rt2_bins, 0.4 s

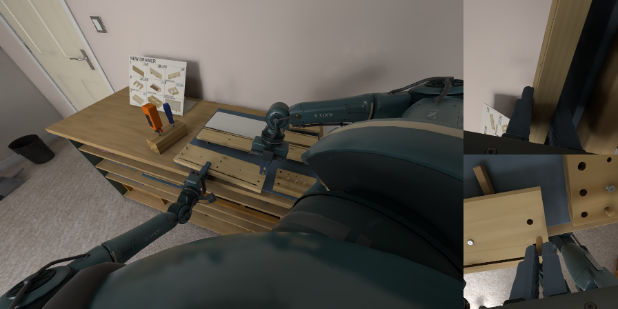R 287 -366 100, -9 16 -98, -86 -51 -1, 6. L 472 -245 44, 49 -87 0, 0 0 -100, 18. Base. Head -40 46. Camera 91 -51 548, 53 -45 -72, -64 -77 0

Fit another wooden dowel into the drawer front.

0 185 167 134 128 128 128 255 128 128 128 128 128 128 255 128 128 128 128 128
